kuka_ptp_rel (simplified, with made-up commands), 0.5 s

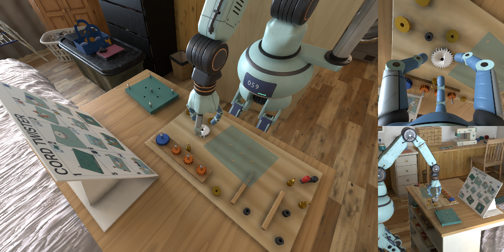R joints 5 29 114 1 29 -89, 428 -40 854, 0 0 -100, 13 99 0, 62, tips 0 -38 147, 34 19 146, -34 20 147. Torso joints 270. Base. Camera 741 173 1306, -47 -42 -78, -64 76 -2

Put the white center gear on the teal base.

PTP_REL {A1 -0.02, A2 1.53, A3 -0.06, A4 0.06, A5 -1.48, A6 -0.05}
GRIP(61.1)
